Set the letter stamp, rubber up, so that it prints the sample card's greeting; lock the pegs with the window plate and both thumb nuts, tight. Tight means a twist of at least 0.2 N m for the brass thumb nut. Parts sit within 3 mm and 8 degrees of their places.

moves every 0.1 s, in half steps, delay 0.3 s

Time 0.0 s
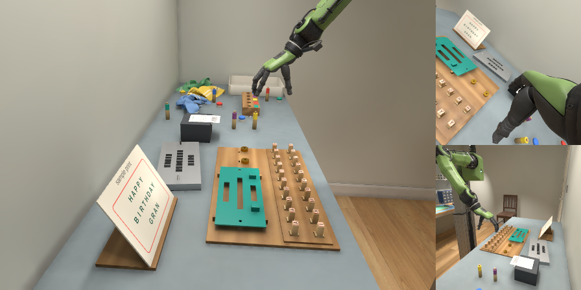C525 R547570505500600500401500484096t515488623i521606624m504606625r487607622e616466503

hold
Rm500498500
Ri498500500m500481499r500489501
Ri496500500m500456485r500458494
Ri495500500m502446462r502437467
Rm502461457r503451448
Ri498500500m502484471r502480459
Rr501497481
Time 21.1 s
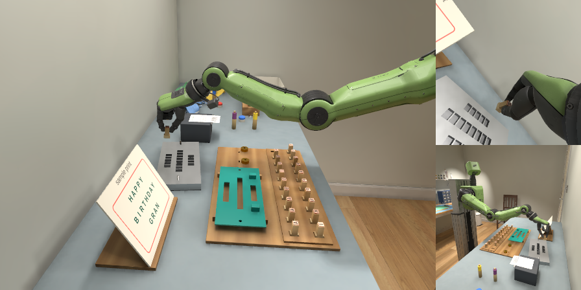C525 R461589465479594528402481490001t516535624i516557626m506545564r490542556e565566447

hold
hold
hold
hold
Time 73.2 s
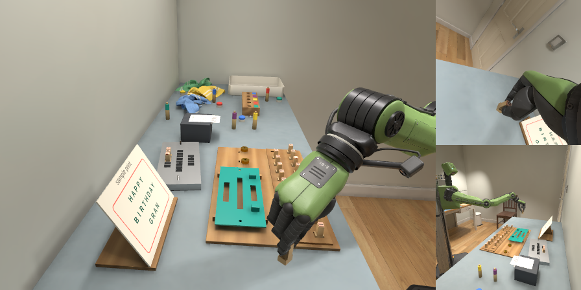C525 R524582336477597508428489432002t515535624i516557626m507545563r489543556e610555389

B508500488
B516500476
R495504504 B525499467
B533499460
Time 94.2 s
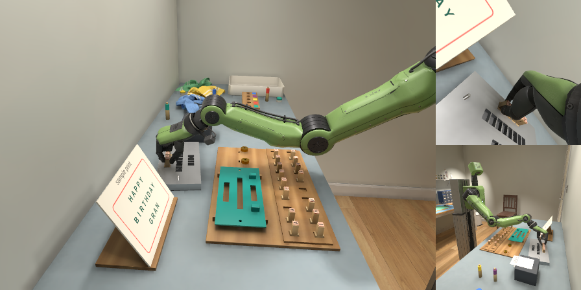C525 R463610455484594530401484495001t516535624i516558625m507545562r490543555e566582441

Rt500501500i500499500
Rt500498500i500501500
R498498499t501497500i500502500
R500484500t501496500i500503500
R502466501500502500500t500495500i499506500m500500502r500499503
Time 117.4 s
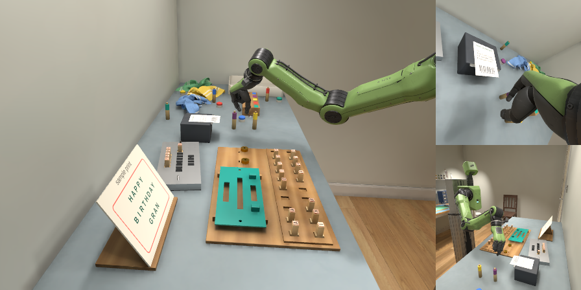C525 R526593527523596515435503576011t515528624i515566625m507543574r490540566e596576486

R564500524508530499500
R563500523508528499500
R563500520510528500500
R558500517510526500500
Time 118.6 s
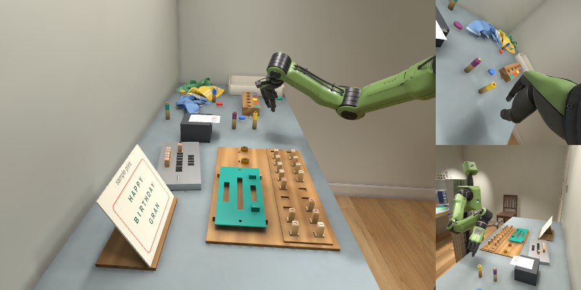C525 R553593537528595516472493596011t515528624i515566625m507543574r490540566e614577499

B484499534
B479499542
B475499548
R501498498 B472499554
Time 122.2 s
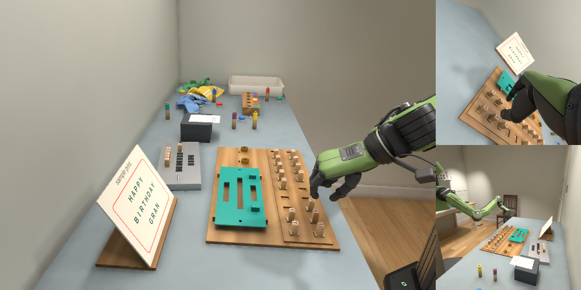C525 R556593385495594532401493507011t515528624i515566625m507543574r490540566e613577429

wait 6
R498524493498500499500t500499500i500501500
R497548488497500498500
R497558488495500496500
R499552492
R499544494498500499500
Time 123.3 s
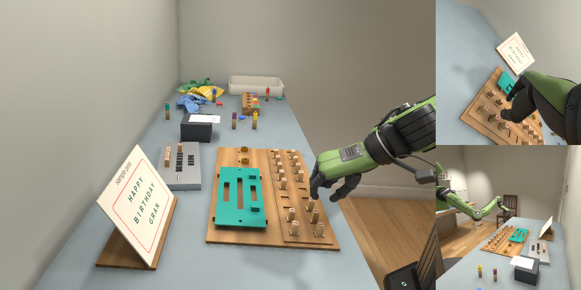C525 R556595384496595532400493507012t515528624i515566625m507543574r490540566e613578429

R500538497498500499500
R501530498
R500522500
R500512500499500502500
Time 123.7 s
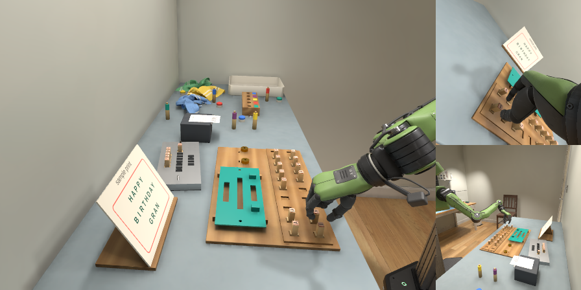C525 R555606383498595530400495507013t515527624i515566625m507543574r490540566e616581429

hold
hold
hold
hold
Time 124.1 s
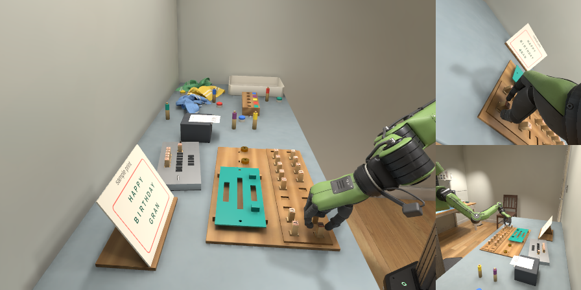C525 R555611383498596529400496507013t515527624i515566625m507543574r490540566e617583430

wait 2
R501498498t500505500i500495500
R501498496
Rt500505500i501495500
R501500498500500500500t500504500i501495500
Rt500504500i501495500
Rt499504500i500495500
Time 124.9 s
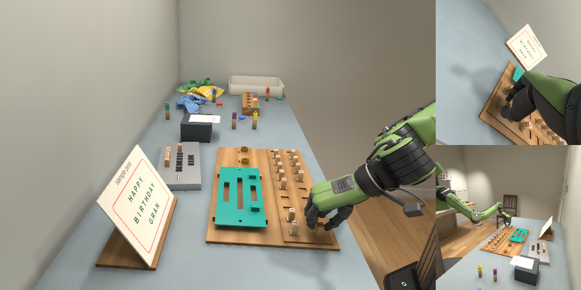C525 R556611382498596529400495507007t515531624i515562625m507543574r490540566e617583430

Rt500503499i500497499
Rt501508497i501492497m500500498r500500498
Rt502514495i502487495m500500497r500500497
Ri502487495m500500497r500500497
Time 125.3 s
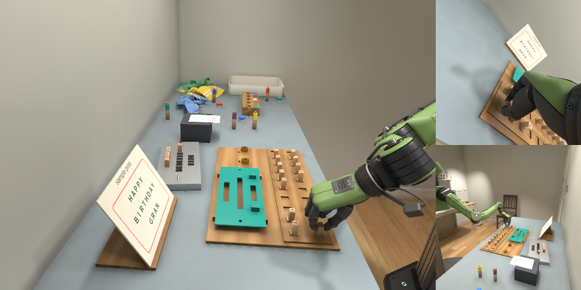C525 R556611382498596528400495507002t515534625i516559626m507543574r490540566e617583429

R500500500t501514495i502486495m500500497r500500497
R500498500m500500497r500500497
R500484500m500500497r500500497
R500468500500498503500t502514496m500500497r500500497
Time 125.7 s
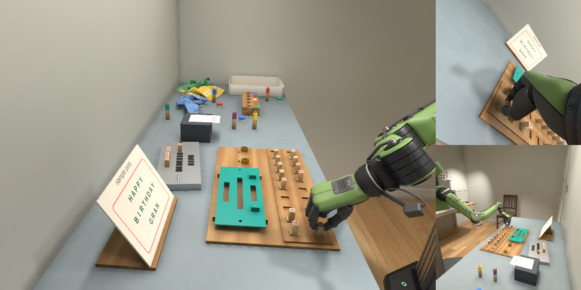C525 R556611382498596529400495507001t515535624i516558625m507544571r490540563e617583429

R501450498
R501440498501498506500m500500497r500501498
R500426500501496506500
R502420501501496506500
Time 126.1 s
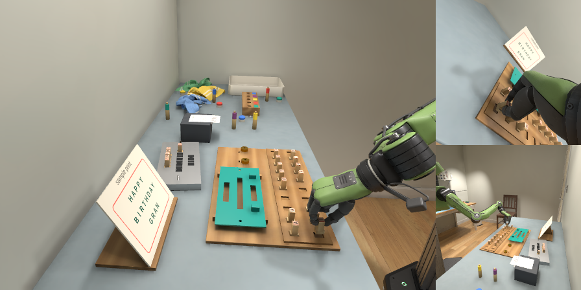C525 R556607382496596529400494506001t515535624i516558625m507544567r490540559e616582429

R502412501500496507500m500501498r500501498
R501420496498494506500
R497450475498488499500
R492482451497480490500
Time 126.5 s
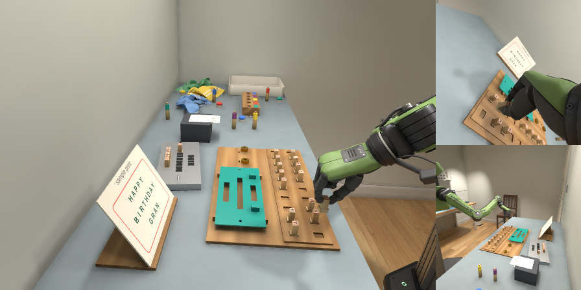C525 R555591382492595529401490504001t515535624i516558625m507544564r490541557e613577429

R492500435497476488500
R495502431499474489500
R499500429497472490500
R502498426496472492500
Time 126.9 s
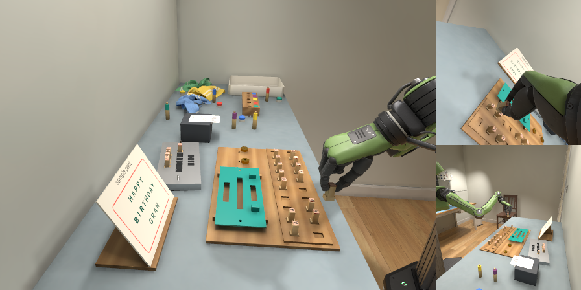C525 R554582375491596526400493493001t515535624i516558625m507545563r490542556e612574423

R504498422498470493500
R507500422496470495500
R511500420496470495500
R515500418495472496500
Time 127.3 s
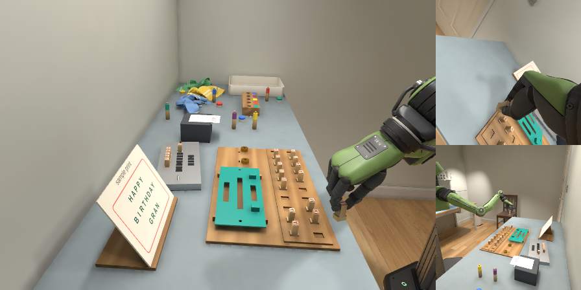C525 R554582360493597523403500474001t515535624i516558625m507545563r490542556e614572411

R518498415496470499500
R520500415497470500500
R524500413497470500500
R528500411497468500500
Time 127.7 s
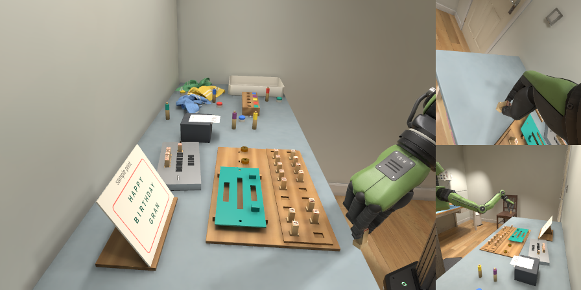C525 R557582343492598520411502454001t515535624i516558625m507545563r490542556e618570399

R534498410496468502500
R537498410495470504500
R540500412496470505500
R543500412495468506500
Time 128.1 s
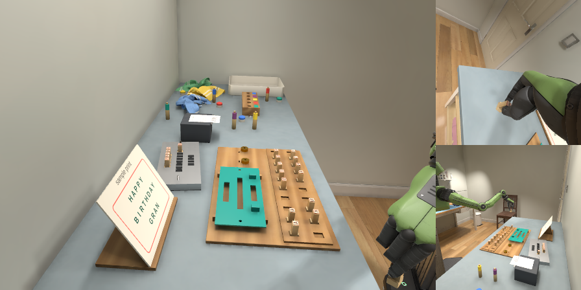C525 R562582325488598516424502435001t515535624i516558625m507545563r490542556e623566388

R547498410495468509500
R551498411495468509500
R554500413495468509500
R557500413494470511500
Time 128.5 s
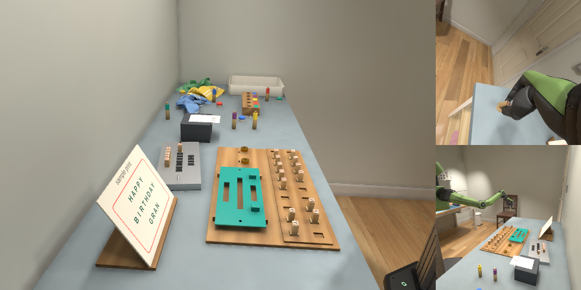C525 R570582306482598510441497419001t515535624i516558625m507545563r490542556e629562379

R560500415494470511500
R560498422496470512500
R541500451497482508500
R517500481498494503500
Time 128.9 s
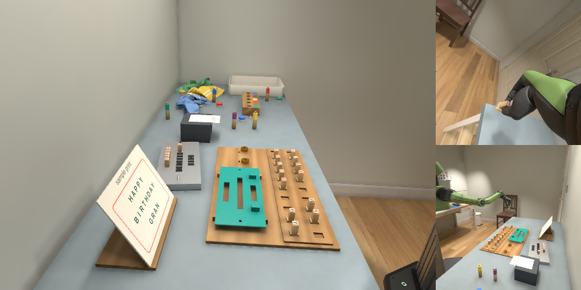C525 R581582287473596502462491408001t515535624i516558625m507545563r490542556e636557371

hold
hold
hold
B502500496
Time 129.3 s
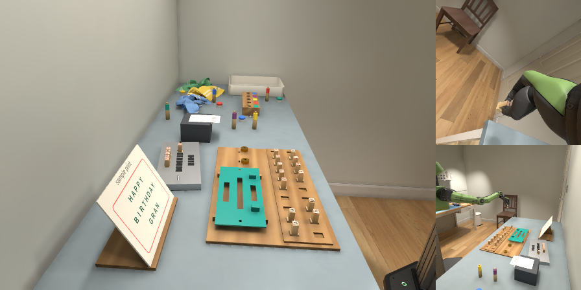C525 R587582279469595497473488405001t515535624i516558625m507545563r490542556e641554366

B505500488
B510500479
R497502500 B514500471
R497502500 B518499464
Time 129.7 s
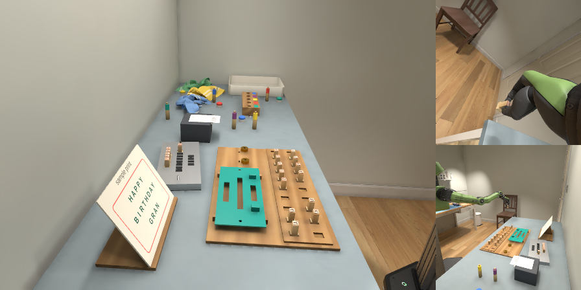C525 R586582279469595497472488405001t515535624i516558625m507545563r490542556e641554366

B521499456
B524499449
R497500500 B527499443
B530498436
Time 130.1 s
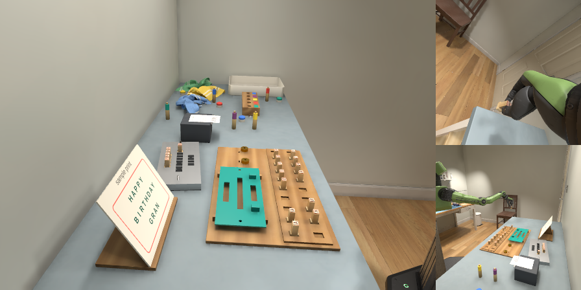C525 R569582288469595500463488408001t515535624i516558625m507545563r490542556e633554369

B533498430
B535498426
R500500500 B537497423
B538497418
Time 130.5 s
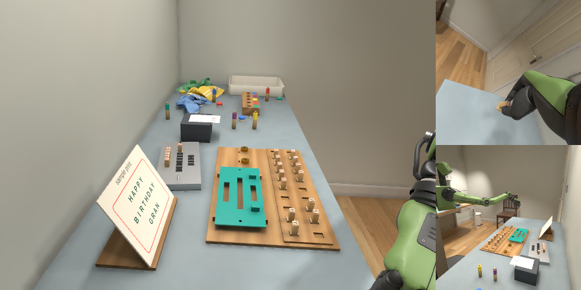C525 R540582309469595506447488416001t515535624i516558625m507545563r490542556e618554376

B539497417
B540497417
B540497416
B539497416
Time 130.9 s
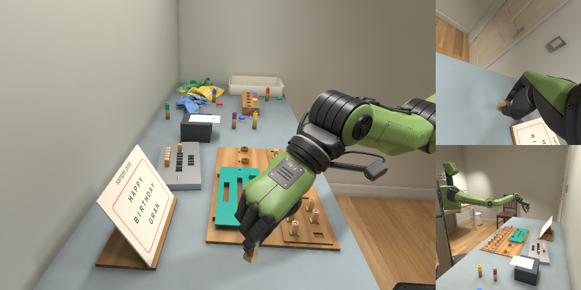C525 R508582342471595513429488431001t515535624i516558625m507545563r490542556e600554390

B539497417
B538497419
B536497423
B534497426
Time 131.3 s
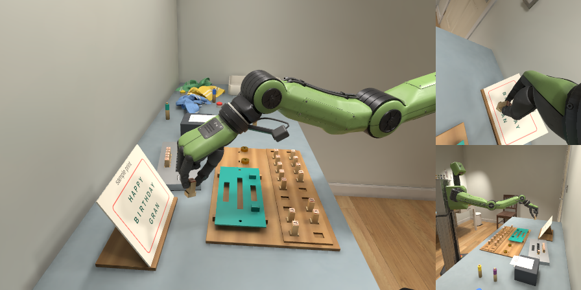C525 R483582385475595519414488450001t515535624i516558625m507545563r490542556e584554409

B532497432
B530498439
B527498445
Rt503513496r500501500 B523498451
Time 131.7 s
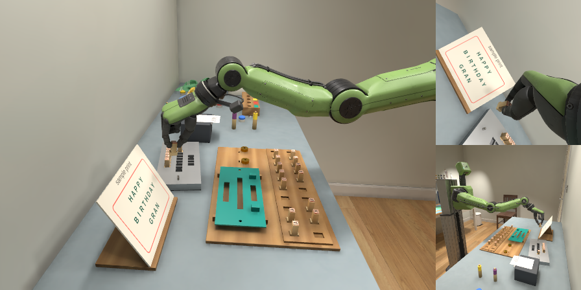C525 R471582429481595524405488471001t515535624i516558625m507545563r490542556e575554429

R503498500 B520498458
R503498500 B517499466
R500500497 B513499474
B508499481
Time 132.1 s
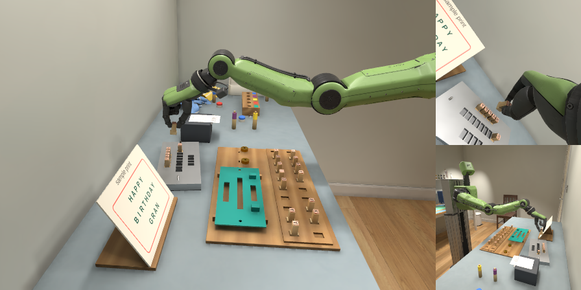C525 R468582461485595527402488487001t516535624i516558625m507545563r490543556e570554446

B504499488
R502496497
R501498498
hold
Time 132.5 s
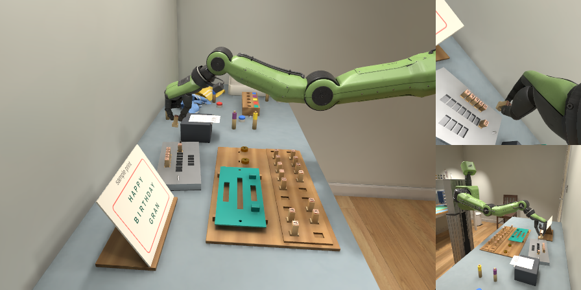C525 R468583474486595528401488493001t516535624i516558625m507545563r490543556e569554453

hold
R500500500 B500500500
Rt500514495
hold
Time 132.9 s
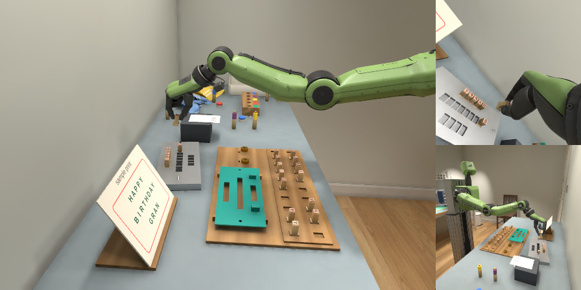C525 R468582474486595528401488493001t516535624i516558625m507545563r490543556e569554454

hold
hold
hold
hold
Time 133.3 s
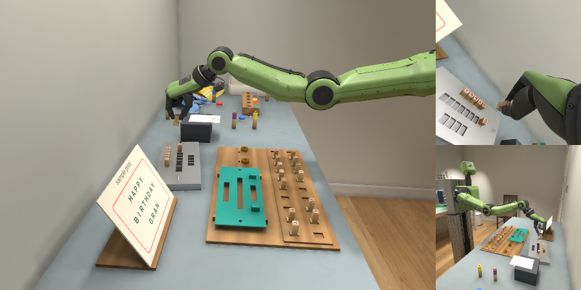C525 R468582474486595528401488493001t515536624i516558625m507545563r490543556e569554454

R500500497500500500500
hold
hold
hold
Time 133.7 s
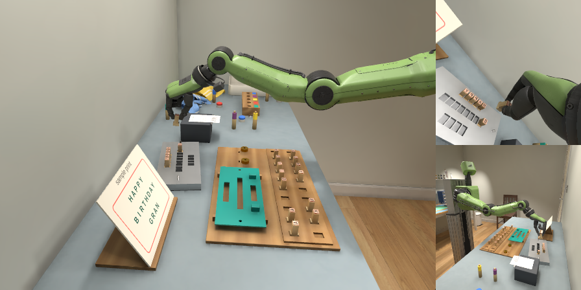C525 R468582474486595528401488493001t515536624i516558625m507545563r490543556e569554454

R505532504500500497500
R508566506498502493500
R507582508499502492500
R504574505498502493500
R503564502
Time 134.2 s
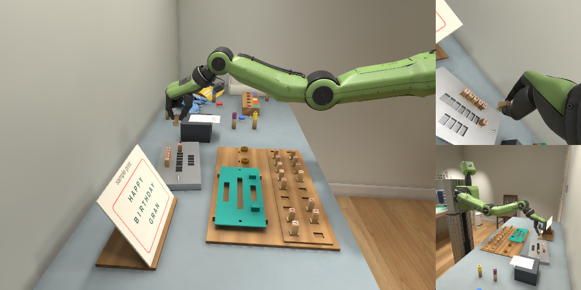C525 R469584474487595528401488493001t515536624i516558625m507545563r490543556e569555454

R502552501
R500542500
R500530500
R501514498500500500500
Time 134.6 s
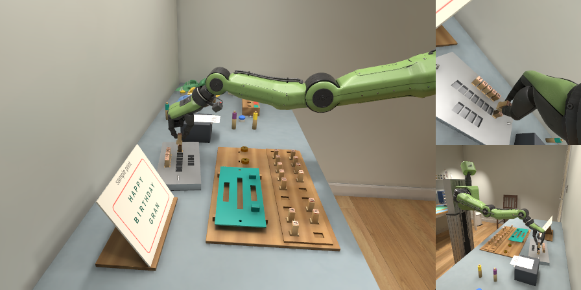C525 R470600475492596526400493495001t515536624i516558625m507545563r490543556e570556454

R501506498t503513496
hold
hold
hold
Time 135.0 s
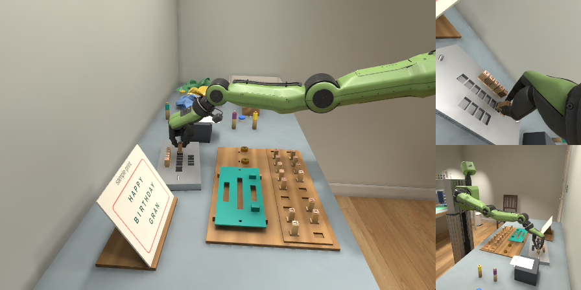C525 R470607475492596526400493495001t515536624i516558625m507545563r490543556e570556454

hold
hold
R498498503498500499500
R498498506498500496500
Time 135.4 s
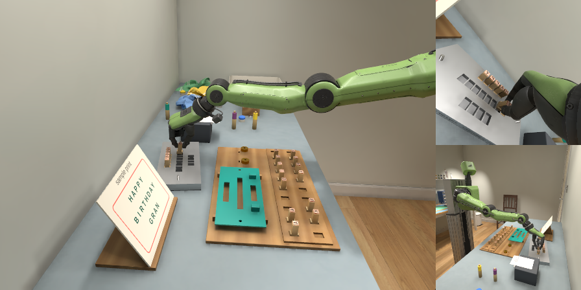C525 R470607475492596526400493495001t516536624i516558625m507545563r490543556e570556454

R500500503t500513496
hold
R500506500
R499504502502500501500
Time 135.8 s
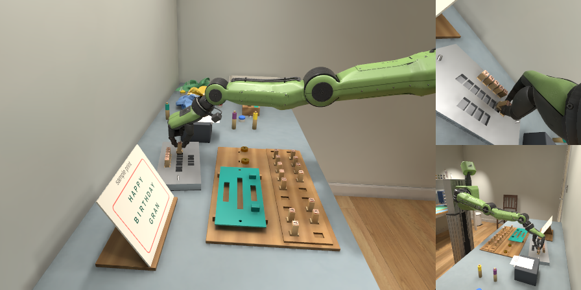C525 R470607476493596525400494495001t516536624i516558625m507545563r490543556e568550454

R500504500
R503504500
R503506500
R500506500
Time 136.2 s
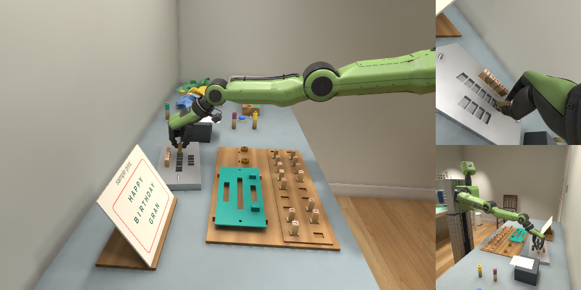C525 R470608476493596526400494495001t515536624i516558625m507545563r490543556e568549454

R498508499
R497508498500500503500
R497506498
hold
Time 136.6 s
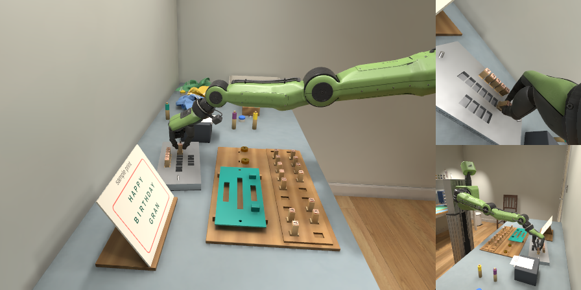C525 R470609476493596526400494495000t515536624i516558625m507545563r490543556e568552454

hold
hold
hold
hold
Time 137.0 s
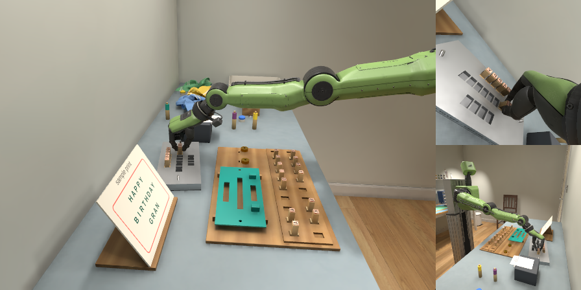C525 R470610476492596526400493495000t515536624i516557625m507545563r490543556e568551454

hold
hold
Rt501506498i501493498
Rt500499500i500501500
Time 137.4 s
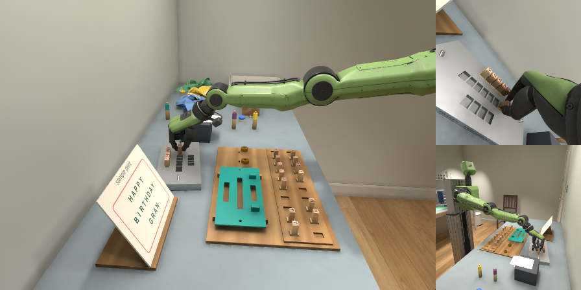C525 R470610476492596526400493495000t515536624i516557625m507545563r490543556e568551454

Rt500498500i500502500
R500498500t500498500i500503500
R497486500t500497500i499503500
R499470502t500495500i499505500m500500502r500499502
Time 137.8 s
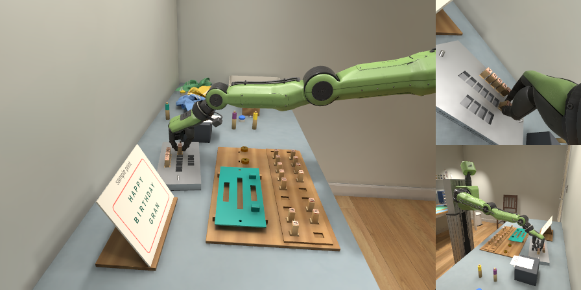C525 R470610476492596526400493495001t515535624i516558626m507545563r490543556e568551454

R502452501m500500504r500498506
R510446500500504500500m500499504r500497507
R520450500497506500500m499499507r500499506
R530462500498508499500m499500504r500500504
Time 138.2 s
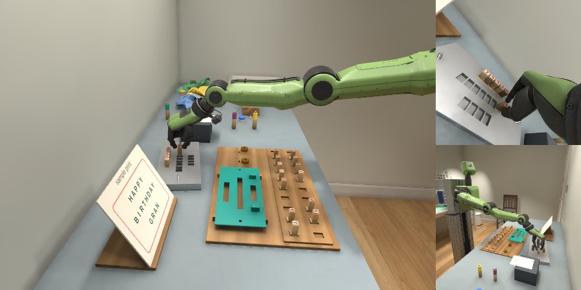C525 R469607476492596526400493495008t515531624i515562626m507545563r490543556e569552454

R542474502498508499500m499501504r500500503
R550480503498510499500m500500502
R559486505498510499500m500500502
R566488506498512499500m500500502
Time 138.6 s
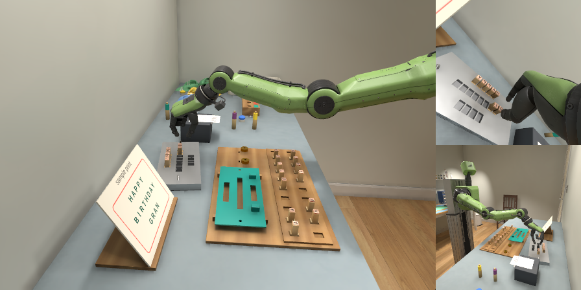C525 R473597476493596525400493499011t514529624i515565626m506544570r490540564e572562455

R576492503497514498500m500500502
R583496504497514498500
R589498506497516498500
R596500506497516498500
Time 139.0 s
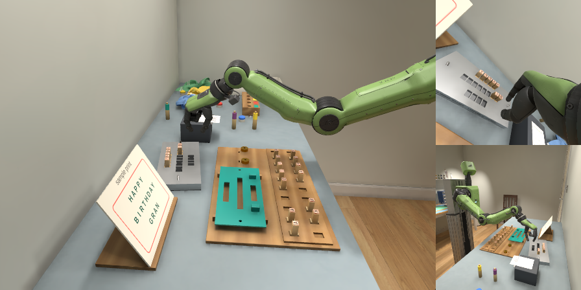C525 R485593477495597525400493506011t514529624i515565626m506544573r490540566e579575457

R598500507500516497500
R596502506500516497500
R588500504500516497500
R573500503500514497500
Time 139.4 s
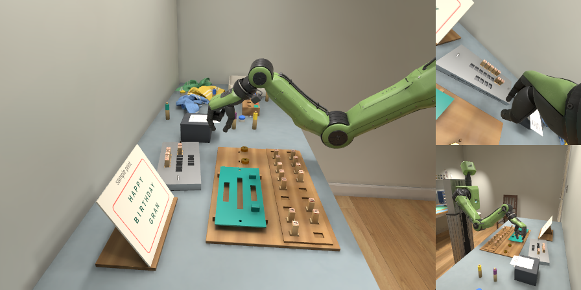C525 R504593477498597523402494517011t514529624i515565626m506544574r490540566e590587461

R543500503
hold
hold
R499500502
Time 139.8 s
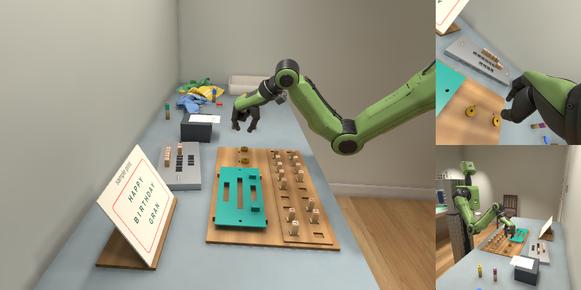C525 R523593478501597523404494527011t514529624i515565626m506544574r490540566e600595466

B499500501
B493500505
B480500512
B465499520
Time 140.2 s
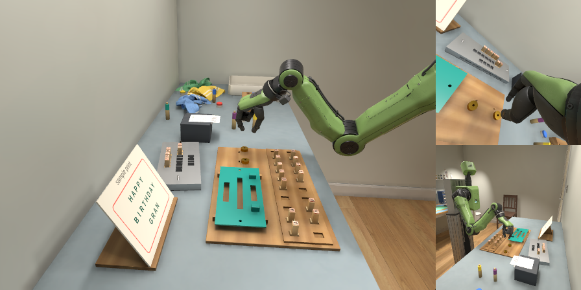C525 R525593478502597523404495528011t514529624i515565626m506544574r490540566e601595467

R507494498 B452499527
B444499532
R501498498 B439498535
B438498538
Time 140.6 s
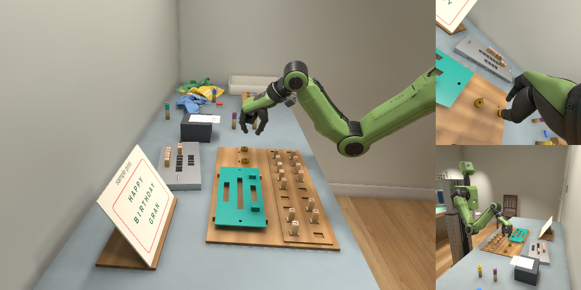C525 R529594473502597523403496525011t514529624i515565626m506544574r490540566e606595465

B441498535
B448499530
B458499525
B472499517
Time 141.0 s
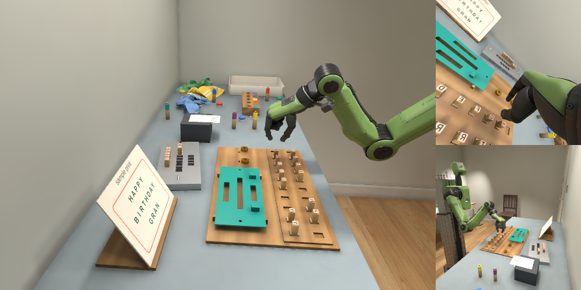C525 R547593459499597523401495515011t514529624i515565626m506544574r490540566e624595459

R496504502 B487500509
R494504501
hold
hold
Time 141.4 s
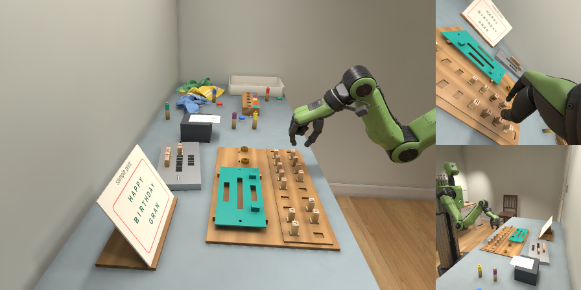C525 R561592451497597523400495507011t514529624i515565626m506544574r490540566e638595456

hold
B500500500
hold
hold
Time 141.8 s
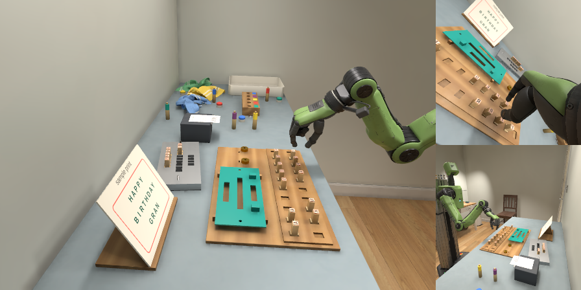C525 R561593451497597523400495507011t514529624i515565626m506544574r490540566e638595456

hold
hold
R503500500
hold
